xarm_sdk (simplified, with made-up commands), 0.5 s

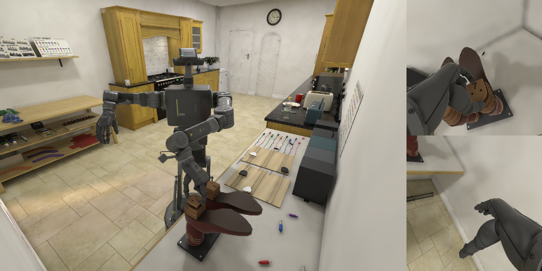R 300 -399 325, 0 0 -100, 100 1 0, 96, tips 15 -12 123, 21 106 124, 4 106 125, -13 107 122, -28 104 102. L 667 85 258, 16 -7 -98, -46 -89 -1, 32, tips 15 -15 124, 15 -79 125, 6 -45 63, -10 -43 56, -22 -42 51. Base. Camera 1195 141 778, -90 -4 -44, -4 100 0
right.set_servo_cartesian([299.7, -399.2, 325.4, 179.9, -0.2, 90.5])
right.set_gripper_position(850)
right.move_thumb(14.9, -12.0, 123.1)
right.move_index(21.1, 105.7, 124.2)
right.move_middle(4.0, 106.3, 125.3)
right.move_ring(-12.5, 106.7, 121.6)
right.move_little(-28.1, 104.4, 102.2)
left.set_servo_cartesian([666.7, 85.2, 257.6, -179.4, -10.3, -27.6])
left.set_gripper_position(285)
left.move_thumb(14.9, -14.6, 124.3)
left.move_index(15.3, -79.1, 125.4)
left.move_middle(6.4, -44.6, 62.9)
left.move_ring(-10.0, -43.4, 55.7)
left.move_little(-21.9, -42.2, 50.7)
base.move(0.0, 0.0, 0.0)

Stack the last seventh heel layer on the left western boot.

right.set_servo_cartesian([299.7, -399.0, 325.4, 179.8, -0.1, 90.5])
left.set_servo_cartesian([666.7, 85.4, 248.5, -179.3, -10.3, -27.6])
left.set_gripper_position(152)
left.move_thumb(15.7, -23.7, 123.5)
left.move_index(16.0, -70.5, 124.7)
left.move_middle(6.4, -44.6, 62.8)
left.move_ring(-10.1, -43.6, 55.5)
left.move_little(-21.2, -41.3, 51.4)
base.move(0.1, -0.2, 0.0)
